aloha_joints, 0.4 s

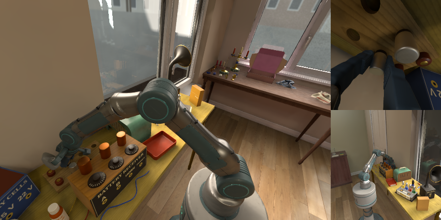R joints -7 42 87 3 25 -5, 757 99 1001, 44 8 -89, -18 98 0, 30. Torso joints 224. Base. Camera 227 395 1645, 19 -81 -56, -95 -29 9
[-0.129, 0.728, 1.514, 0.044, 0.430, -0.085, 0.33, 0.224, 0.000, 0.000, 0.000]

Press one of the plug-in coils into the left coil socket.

[-0.129, 0.720, 1.507, 0.042, 0.445, -0.081, 0.00, 0.224, 0.000, 0.000, 0.000]
